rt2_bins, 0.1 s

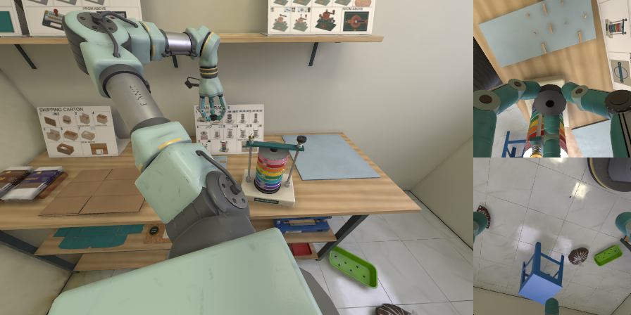R 281 -517 321, 0 0 -100, 42 91 0, 140, tips 0 -79 146, 67 39 146, -68 39 147. L 122 679 354, 0 1 -100, 8 100 1, 27, tips 0 20 146, 19 -11 146, -19 -11 145. Base. Head 74 41. Camera 45 81 647, 21 72 -66, 96 -28 0

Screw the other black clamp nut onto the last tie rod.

0 128 128 128 128 128 128 5 128 128 128 128 128 128 128 128 128 135 121 139 128 128 159 233 128 128 128 128 128 128 128 128 128 128 128 128 128 128
